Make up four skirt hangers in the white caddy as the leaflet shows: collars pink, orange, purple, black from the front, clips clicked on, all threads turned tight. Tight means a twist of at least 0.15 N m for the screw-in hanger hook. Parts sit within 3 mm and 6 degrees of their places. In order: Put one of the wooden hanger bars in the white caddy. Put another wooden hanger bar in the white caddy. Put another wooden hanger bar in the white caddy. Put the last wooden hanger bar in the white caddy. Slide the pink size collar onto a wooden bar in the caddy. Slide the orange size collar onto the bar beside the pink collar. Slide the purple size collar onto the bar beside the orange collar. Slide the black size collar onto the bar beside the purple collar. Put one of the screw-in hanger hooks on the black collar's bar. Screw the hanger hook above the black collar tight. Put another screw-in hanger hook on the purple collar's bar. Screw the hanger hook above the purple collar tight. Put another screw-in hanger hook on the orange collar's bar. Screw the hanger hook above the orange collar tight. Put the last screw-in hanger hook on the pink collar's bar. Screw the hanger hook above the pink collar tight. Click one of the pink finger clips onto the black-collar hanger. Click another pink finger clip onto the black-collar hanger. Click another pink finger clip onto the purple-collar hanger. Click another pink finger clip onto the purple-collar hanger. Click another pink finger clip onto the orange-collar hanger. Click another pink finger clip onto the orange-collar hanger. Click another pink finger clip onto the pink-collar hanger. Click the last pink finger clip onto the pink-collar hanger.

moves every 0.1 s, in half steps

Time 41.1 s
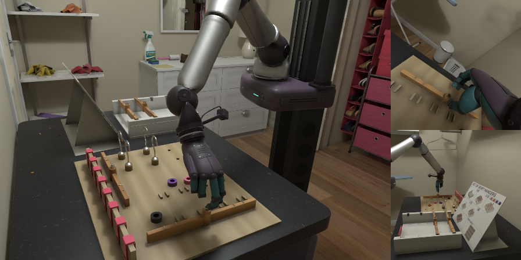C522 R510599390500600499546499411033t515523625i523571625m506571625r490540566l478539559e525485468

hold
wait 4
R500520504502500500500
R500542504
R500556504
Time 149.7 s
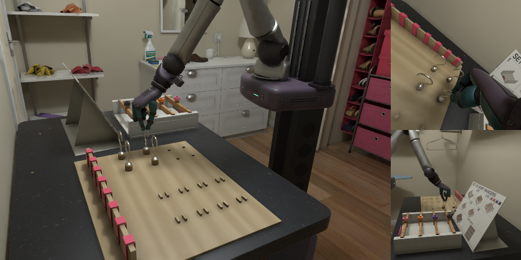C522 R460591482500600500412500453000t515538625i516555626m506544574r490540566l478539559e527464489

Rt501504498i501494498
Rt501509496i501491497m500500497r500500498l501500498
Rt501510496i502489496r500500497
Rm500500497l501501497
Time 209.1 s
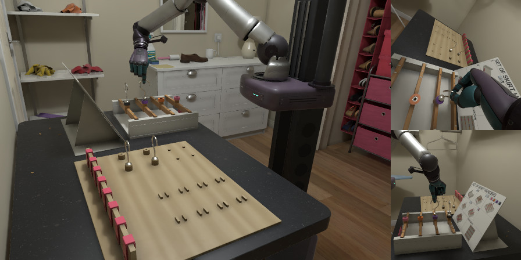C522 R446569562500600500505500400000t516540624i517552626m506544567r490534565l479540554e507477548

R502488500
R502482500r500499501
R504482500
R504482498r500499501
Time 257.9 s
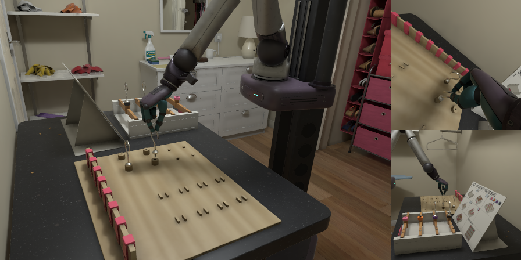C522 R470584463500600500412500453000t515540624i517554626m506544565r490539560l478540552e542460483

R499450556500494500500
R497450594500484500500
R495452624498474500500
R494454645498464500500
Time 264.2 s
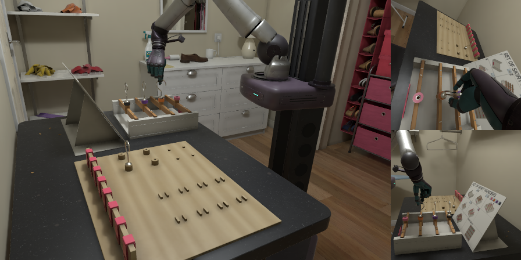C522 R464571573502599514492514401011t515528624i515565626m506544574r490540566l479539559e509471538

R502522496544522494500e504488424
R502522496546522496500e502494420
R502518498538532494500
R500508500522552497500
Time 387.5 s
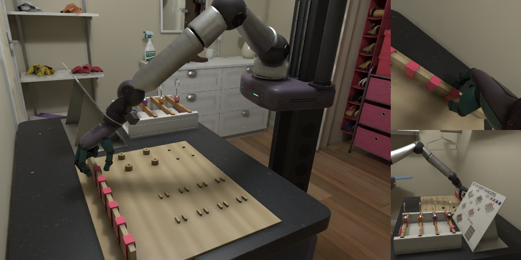C522 R434604428500600499412499453034t515522624i523571625m507571625r490540566l479539560e523497462

hold
Ri500496500m500496500
Rt500502500i500496500m500496500
Rt500502500i500496500m500496500
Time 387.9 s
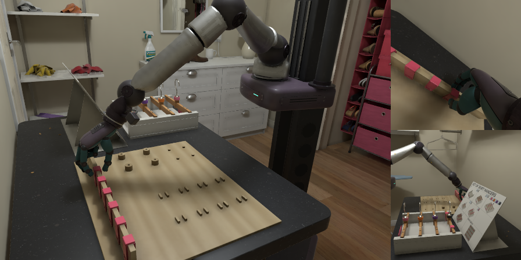C522 R434604428500600499412499453024t515526624i523565625m507566625r490540566l479539560e523497462

Rt500502500i500496500m500496500
Rt500503500i500496500m500496500
Ri500495500m500496500
Rt500503501i500499500m500496500
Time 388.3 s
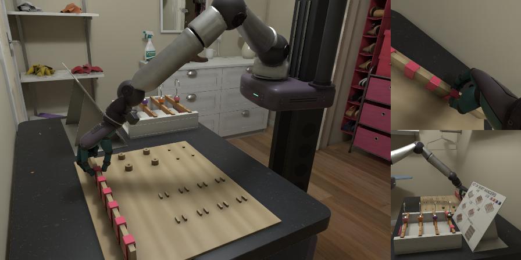C522 R433604428500600499412499453018t515529624i524561626m507562625r490540566l479539560e523497462

Rt500503501i500501500m500501500
Rt500499500i500498499m500499499
Rt500505498i499494498m499496498r500500499l500500499
Rt501511496i499491497m499492497r500500497l500500497
Rt501516495i498490497m499491497
Rr500500497
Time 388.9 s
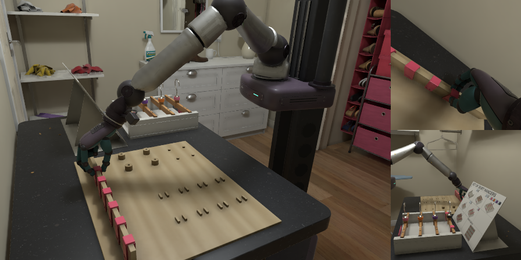C522 R434604428500600499412499453015t515531624i524560625m506561625r490540563l479539557e523497462

Rr500500497l501501498
Rl501501498
Rr500500497l501501498
Rr500501497l500500498
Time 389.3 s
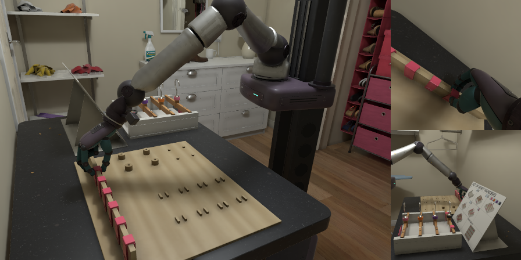C522 R434604428500600499412499453015t515531624i523560625m506561625r490540560l479540555e523497462

hold
R502494504r500501498l500500498
R502482504
R502466504
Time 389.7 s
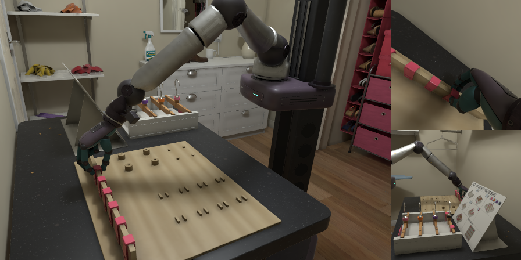C522 R433603428500600499412499453015t515531624i523560625m506561625r490541557l479540552e523496462

R502442502r500501499l500501498
R502418504e534468492
R503388510
R503364522r499501499
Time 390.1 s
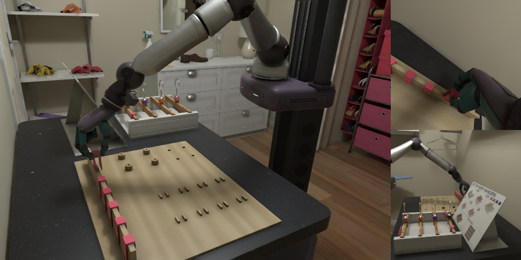C522 R434588428500600499412499453015t515531624i523560625m506560625r490542557l478541551e528490462

R502354546
R502360574
R502378604e525416555
R503398624e517422563
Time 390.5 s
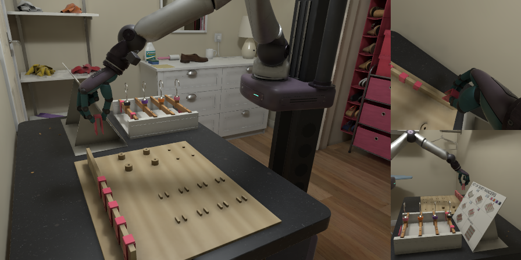C522 R434566441499600499412499453015t515531624i523560625m506560625r490542556l478541551e534476469

R503418640e510428572
R506434650e504434578
R506448656
R505458660500502500500
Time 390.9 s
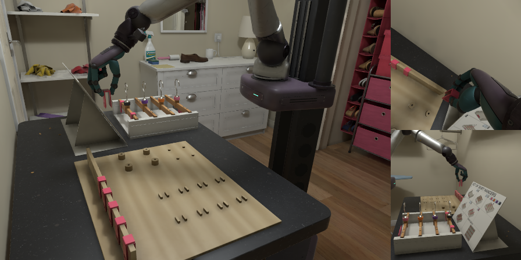C522 R434555466499600499412499453015t515531624i523560625m506560625r490542556l478541551e536464482

R505466662
R505472664e490468573
R505476664e488476567
R505480664e483484563
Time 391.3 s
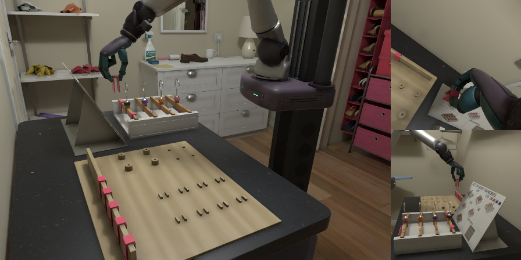C522 R434550493499600499411499454015t515531624i523560625m506560625r490542556l478541551e534457495

R505484664e479488563
R505488666500502500500e473494562
R505492666e469500562
R507498666e463508562
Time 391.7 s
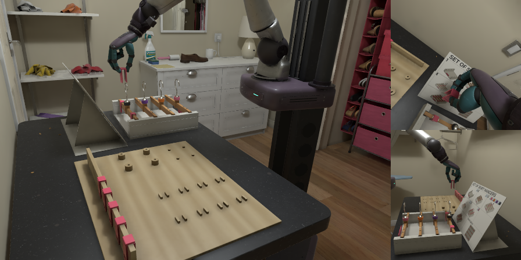C522 R435549521499600499411499454015t515531624i523560625m506560625r490542556l478541551e530455506

R507502664e457514562
R505508664e453520565
R505514664500502500500e448528569
R505524662e444536573
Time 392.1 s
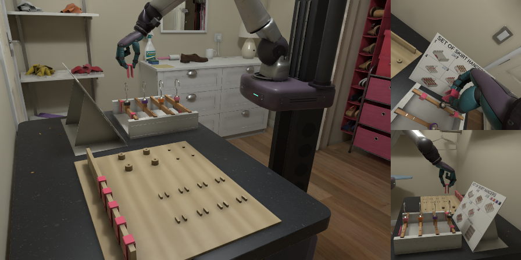C522 R435550548499600499411499455015t515531624i523560625m506560625r490542556l478541551e523458517

R507536660e442544579
R506550654e440552583
R506572642e439562587
R505594624e440570585
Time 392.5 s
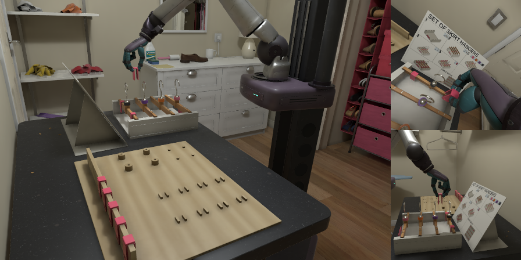C522 R435560574500600499411499455015t515531624i523560625m506560625r490542556l478541551e513467530

R505612594500502502500e446574575
R503620564t500514496m500492496r500501500e453572561
R504610536
R503588516
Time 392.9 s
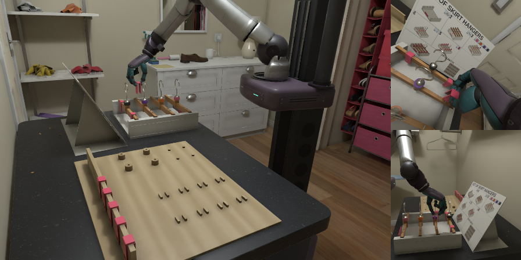C522 R435579585499600499410499456015t514530624i523560625m506560625r490543556l478541551e504479542

R504554506
hold
hold
R502500498
hold
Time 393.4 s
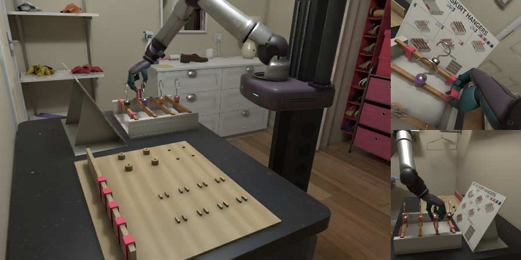C522 R436584585499600499410499456015t514530624i523559625m506560625r490543556l478541551e502482544

hold
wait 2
R504498496
hold
hold
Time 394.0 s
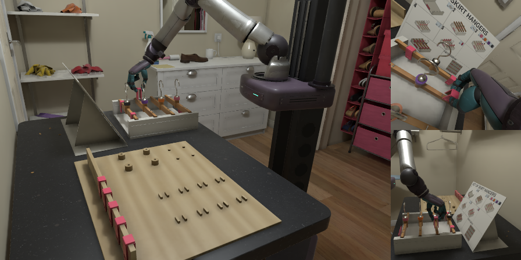C522 R436584585499600499410499456015t514530624i523559625m506560625r490543556l478541551e502482543

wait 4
Rt502515496m500493497
hold
hold
R498500500500502498500
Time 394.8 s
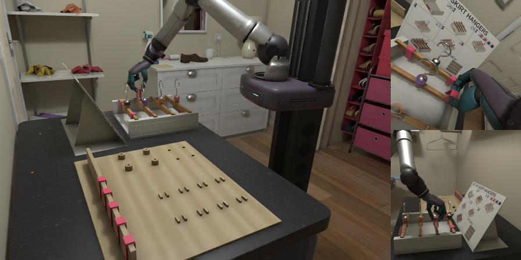C522 R436584585499600499410499456015t514530624i523559625m507560625r490543556l478541551e502482543

R496504500500504496500
R496510500
R500514500
R502520500500500498500
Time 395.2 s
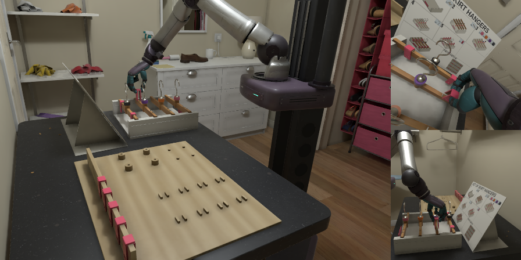C522 R435586585501600499410500457015t514530624i523559625m507560625r490543556l478541551e501483543

R502528500
R502538500
R502546500
R502544500
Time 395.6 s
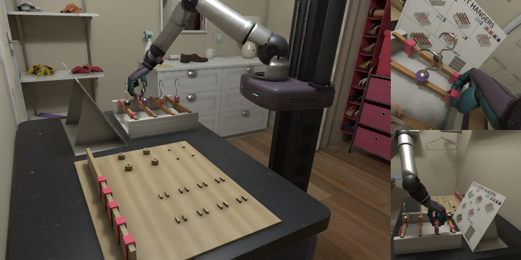C522 R435593585502600499410501457015t514530624i523559625m507560625r490543556l478541551e500487545

R502538500e486526507
R500526500e490520503
R500518500500500502500e492516502
R502508498
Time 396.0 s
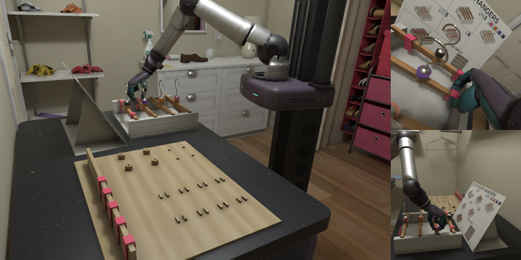C522 R435598585501600499410501457015t515530624i523559625m507560625r490543556l478541551e498490546

R504504496
R504506498
R502510498
R502516500
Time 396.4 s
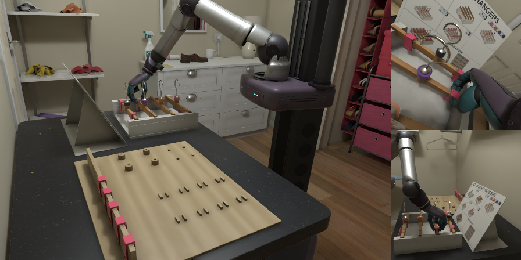C522 R435598585501600499410500457015t515530624i523559625m507560624r490543556l478541551e498490546

R502520500
R502520500
hold
R504508500i500494498
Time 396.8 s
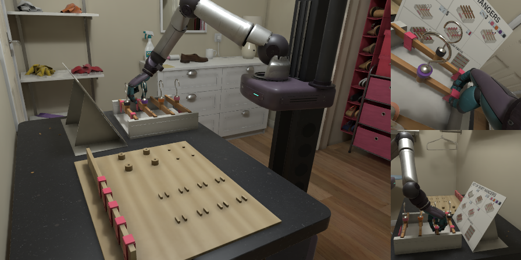C522 R435599585500600499410500457014t515530624i523559625m507559624r490543556l478541551e498491546

R504498500
R504492498
R504488498
R504486498
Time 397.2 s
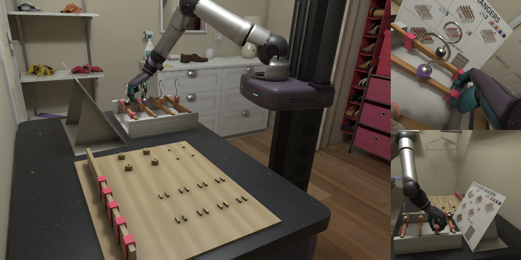C522 R435598585501600499410500457015t515530624i524559625m507560624r490543556l478541551e498491546

hold
hold
hold
hold
R502502500t501508498i499497499m499497499
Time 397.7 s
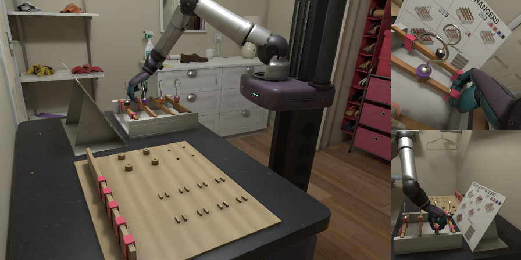C522 R435597585501600499410500457015t515530624i524559625m507560624r490543556l478541551e498490546

Rt499500500i500499500m500499500
R502478500t500498500i500502500m500502500
R502442498t500496500i500504500m501504500
R501398490t500492500i500511500m500510500r500499502l500499501e522446469
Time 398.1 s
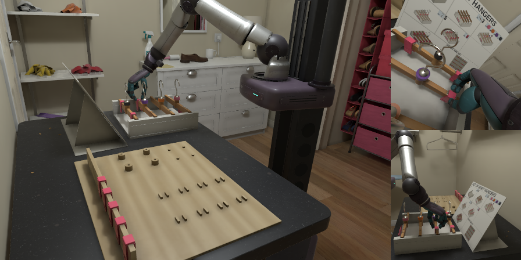C522 R435593585501600499410500457021t515526624i524563625m507563624r490543556l478541551e499488546

R503368478t500494500r500500504l501498505e534428454
R504356456t500497500r500499504l500499504e543418440
R504360430l500499503e550414431
R507382398500498498500m500501501r500497504l500499504e556420419
